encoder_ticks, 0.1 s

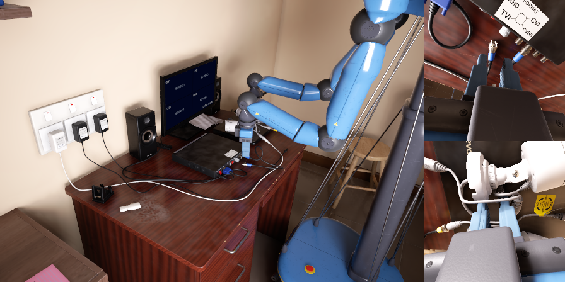R joints -21 23 75 -3 -98 -85, 546 -50 56, 1 -5 -100, 96 26 0, 18. L joints 5 0 108 5 -110 21, 424 228 70, -3 -8 -100, 41 -91 6, 22. Torso joints 677. Base. Camera -55 1230 708, 48 -74 -48, -83 -56 3
1810,2309,2905,2015,927,1083,18,2102,2050,3277,2100,794,2283,22,677,0,0,2048

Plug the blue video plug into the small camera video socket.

1812,2320,2886,2014,935,1082,18,2099,2054,3250,2100,794,2292,22,677,0,0,2048
